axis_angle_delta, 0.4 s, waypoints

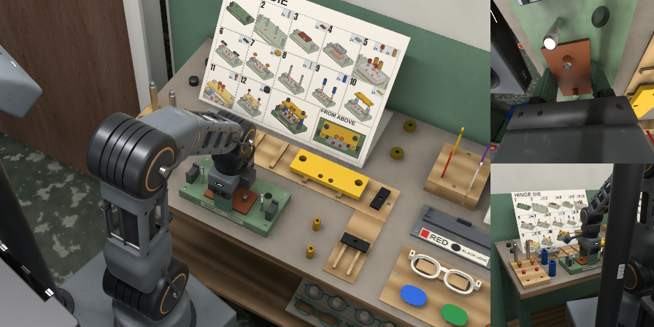R 339 59 37, 0 1 -100, 97 22 0, 55. Base. Camera -248 -487 1152, 47 41 -78, 67 -74 1

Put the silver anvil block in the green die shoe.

position: 0.0 0.0 0.3; gripper: 7.0
base: 0.0 0.0 0.0
